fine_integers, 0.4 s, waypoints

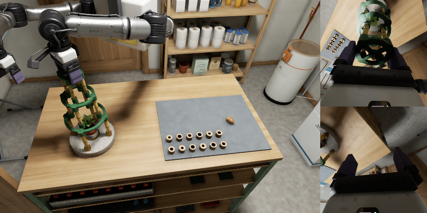R 619 -234 281, 0 0 -100, 0 -100 0, 94. L 606 120 409, 0 0 -100, -36 -93 0, 83. Base. Camera 1030 642 882, -63 -26 -73, -40 92 2
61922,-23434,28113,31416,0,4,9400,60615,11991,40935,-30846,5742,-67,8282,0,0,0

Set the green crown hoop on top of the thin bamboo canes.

61913,-23425,28123,31415,-1,6,9400,60615,11992,40335,-30853,5750,-62,9382,-9,21,4
